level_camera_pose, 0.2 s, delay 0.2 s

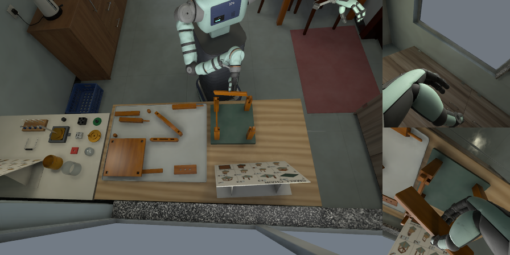R 106 969 594, -25 5 -97, 23 97 -1, 31, tips 13 15 105, 18 58 106, 4 58 105. L 653 731 791, 46 74 -49, -36 66 66, 51, tips 12 -7 104, 18 -71 105, 3 -71 105. Base. Camera 2007, -11 92 37, 99 12 0
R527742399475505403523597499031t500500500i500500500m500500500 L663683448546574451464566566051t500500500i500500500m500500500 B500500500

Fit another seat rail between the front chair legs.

R532750403496501400502600500016t500514497i499492497m500494498 Li500501500
